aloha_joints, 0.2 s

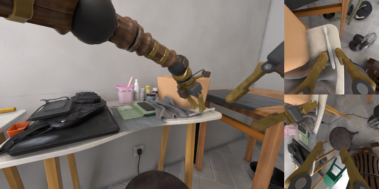R joints 108 44 74 124 74 51 -47, 458 -73 122, 41 42 -81, -57 -57 -59, 50. L joints 99 1 49 43 -41 -37 -20, 697 2 43, 40 -41 -82, -71 -71 0, 22. Torso joints 207. Camera 171 37 203, 90 38 -22, 39 -92 -1
[1.722, 0.013, 0.862, 0.748, -0.716, -0.639, -0.349, 0.22, 1.883, 0.762, 1.288, 2.165, 1.284, 0.888, -0.813, 0.50, 0.207]

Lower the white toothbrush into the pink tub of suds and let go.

[1.696, 0.009, 0.869, 0.715, -0.713, -0.643, -0.373, 0.22, 1.882, 0.762, 1.288, 2.165, 1.284, 0.888, -0.813, 0.50, 0.207]
